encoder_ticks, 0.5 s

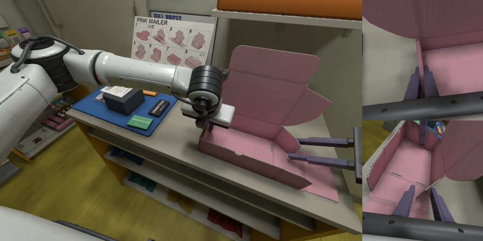R joints 17 48 -1 102 -84 79 -76, 489 -241 839, 32 76 -57, 93 -13 35, 40. L joints 94 22 -95 107 -113 79 -101, 506 27 835, 44 -7 -90, -15 -99 0, 9. Torso joints 246. Base. Head 16 45. Camera 148 22 1217, 68 20 -71, 28 -96 0
2237,2597,2036,3207,1096,2948,1182,40,3122,2303,962,3265,761,2949,901,9,246,0,0,2048,2231,2561

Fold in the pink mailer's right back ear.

2266,2540,1954,3271,1034,2894,1265,40,3121,2301,962,3262,762,2950,906,0,246,0,0,2048,2229,2560
